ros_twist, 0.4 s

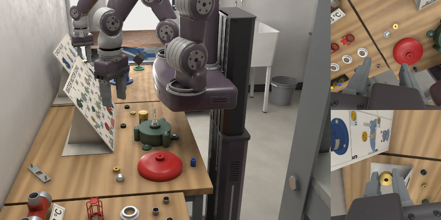R 460 -387 1082, 0 0 -100, -95 -30 0, 25. L 297 276 1159, 0 -1 -100, -62 -78 1, 54. Base. Camera 248 1178 1545, -10 -90 -43, -99 11 -1

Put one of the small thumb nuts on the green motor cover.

right_twist: {linear: {x: -0.010, y: 0.002, z: 0.005}, angular: {x: 0.00, y: -0.01, z: 0.00}}
right_gripper: {position: 0.000}
left_twist: {linear: {x: -0.011, y: 0.002, z: 0.002}, angular: {x: 0.00, y: -0.01, z: 0.00}}
left_gripper: {position: 0.054}
cmd_vel: {linear: {x: -0.230, y: 0.022}, angular: {z: -0.002}}
